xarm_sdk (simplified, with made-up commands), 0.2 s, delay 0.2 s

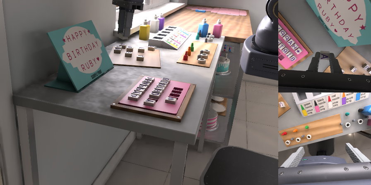R 365 -96 270, 0 0 -100, 0 -100 0, 110. L 481 452 140, 5 7 -100, 86 -52 0, 25. Camera 16 1236 322, 42 -82 -39, -88 -48 6
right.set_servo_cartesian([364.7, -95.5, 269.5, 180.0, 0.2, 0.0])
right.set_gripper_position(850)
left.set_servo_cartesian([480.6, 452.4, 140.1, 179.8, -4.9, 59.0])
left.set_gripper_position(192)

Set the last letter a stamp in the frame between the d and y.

left.set_servo_cartesian([403.6, 517.2, 139.8, 179.9, -5.2, 76.3])
left.set_gripper_position(122)
